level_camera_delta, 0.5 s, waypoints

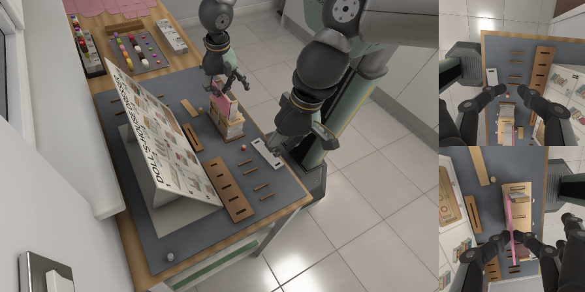R 27 495 559, 9 99 5, 88 -11 45, 0, tips 0 -9 145, 23 80 145, 0 7 146, -23 78 145. L 173 461 328, 0 100 0, -89 0 -46, 16, tips 0 17 145, 23 -102 129, 0 -16 147, -23 -103 129. Base. Camera 1471, 4 81 58, 100 -5 0

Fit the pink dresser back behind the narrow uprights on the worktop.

R502513501500500499500t500510496i500500500m500484492r500500500 L500500500500500500499t500500500i500500500m500500500r500500500 B500500500
